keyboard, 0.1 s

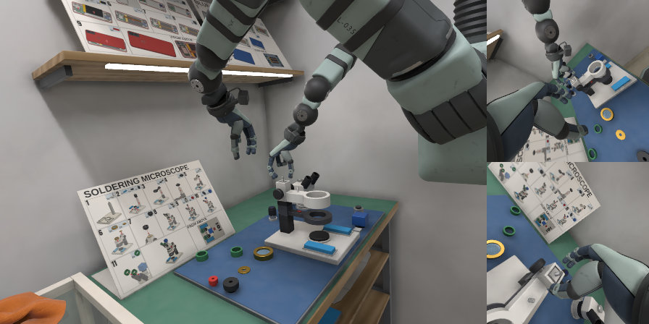R 100 203 836, 5 100 -3, -80 6 60, 42, tips 13 12 104, 20 67 105, 6 67 105, -8 34 55. L -9 93 658, 0 100 0, -50 0 -87, 55, tips 13 -6 104, 20 -74 105, 5 -73 106, -8 -34 55. Base. Camera 420, -2 18 98, 99 11 0

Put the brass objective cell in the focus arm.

R> d5 r9 w6 q4 j1 x1 L> d2 f22 w7 q4 z15
